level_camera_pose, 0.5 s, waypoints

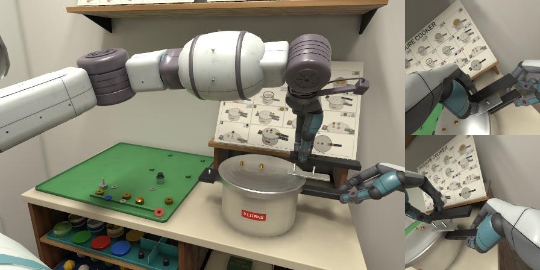R 358 345 590, -78 57 27, 33 0 94, 11, tips 22 37 153, 23 81 154, 9 55 78. L 258 257 640, 0 100 1, -33 0 -95, 24, tips 21 -35 153, 33 -79 154, 8 -79 154. Base. Camera 455, 0 32 95, 100 -1 0
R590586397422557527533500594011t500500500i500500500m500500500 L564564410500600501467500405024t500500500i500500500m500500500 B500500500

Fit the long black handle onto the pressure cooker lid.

R590586398422557527533501594000t504530489i505472489 L563565407502600493467495406009t503470490i498516495m499514494
